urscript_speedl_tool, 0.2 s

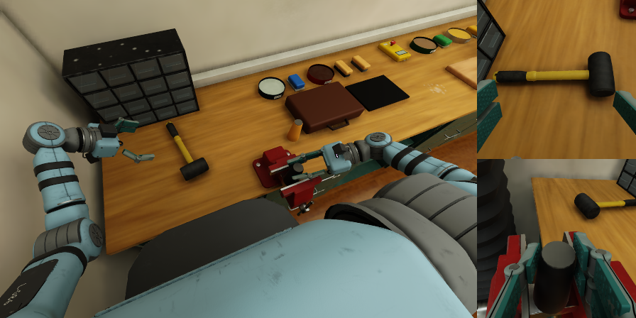R 182 540 273, -90 42 -11, -17 -10 98, 37. L -304 505 357, 53 70 47, 57 11 -81, 120. Camera 691, 0 87 50, 100 0 0

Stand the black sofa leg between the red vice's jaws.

speedl(in_tool([0.000, 0.000, 0.000, 0.00, 0.00, 0.00]), a=5) # right
rq_move(254) # right
speedl(in_tool([0.000, 0.000, 0.000, 0.00, 0.00, 0.00]), a=5) # left
rq_move(0) # left
